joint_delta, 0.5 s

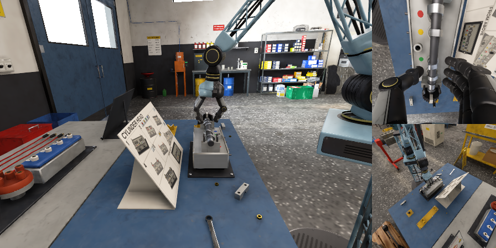R joints -27 22 -8 116 3 37 -19, 615 204 190, 9 2 -100, 80 60 9, 48, tips 0 -37 176, 30 34 178, 0 35 178, -30 35 178. Torso joints 549. Base. Camera 149 944 465, 60 -73 -33, -78 -62 -3

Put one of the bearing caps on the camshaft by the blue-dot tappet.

R499489499492497520502501t500500500i500500500m500500500r500500500
